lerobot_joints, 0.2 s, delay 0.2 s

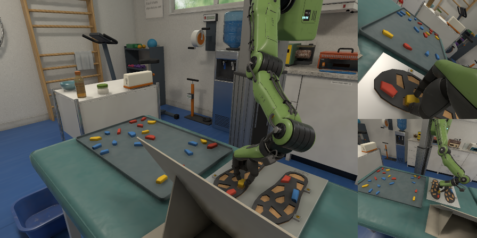R joints 33 25 35 -107 143, 395 -452 45, -7 3 -100, -96 -26 6, 6, tips 16 33 124, 16 62 125, 7 45 63, -10 43 56. Torso joints 741. Base. Camera 838 -816 452, -88 32 -36, 35 94 -2
{"j1.pos": 33.4, "j2.pos": 24.8, "j3.pos": 35.2, "j4.pos": -107.0, "j5.pos": 143.0, "grip.pos": 6, "thumb_x.pos": 16.3, "thumb_y.pos": 32.7, "thumb_z.pos": 124.1, "index_x.pos": 15.8, "index_y.pos": 61.5, "index_z.pos": 125.5, "middle_x.pos": 6.6, "middle_y.pos": 45.3, "middle_z.pos": 63.0, "ring_x.pos": -9.8, "ring_y.pos": 42.8, "ring_z.pos": 56.2, "t1.pos": 741.5, "forward.pos": 0.0, "left.pos": 0.0, "turn_left.pos": 0.0}

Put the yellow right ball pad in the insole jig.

{"j1.pos": 34.6, "j2.pos": 24.6, "j3.pos": 31.6, "j4.pos": -104.2, "j5.pos": 142.8, "grip.pos": 0, "thumb_x.pos": 17.5, "thumb_y.pos": 43.6, "thumb_z.pos": 121.0, "index_x.pos": 17.4, "index_y.pos": 50.6, "index_z.pos": 122.2, "middle_x.pos": 6.6, "middle_y.pos": 45.4, "middle_z.pos": 63.0, "ring_x.pos": -9.8, "ring_y.pos": 42.9, "ring_z.pos": 56.1, "t1.pos": 741.4, "forward.pos": 0.0, "left.pos": 0.0, "turn_left.pos": 0.0}
